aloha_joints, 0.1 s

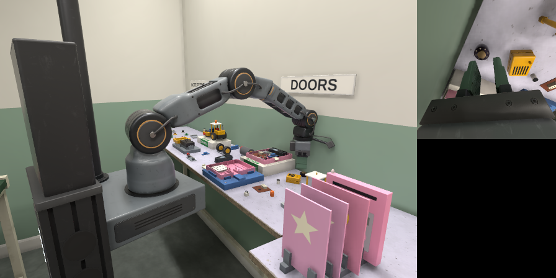R joints 15 61 59 0 60 46, 640 -154 53, 0 0 -100, -87 -49 0, 25. Torso joints 491. Base. Camera -227 -613 385, 62 75 -23, 77 -64 -2
[0.259, 1.059, 1.035, -0.003, 1.043, 0.802, 0.27, 0.491, 0.000, 0.000, 0.000]

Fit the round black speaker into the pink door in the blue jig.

[0.253, 1.082, 1.012, -0.003, 1.043, 0.807, 0.27, 0.491, 0.000, 0.000, 0.000]
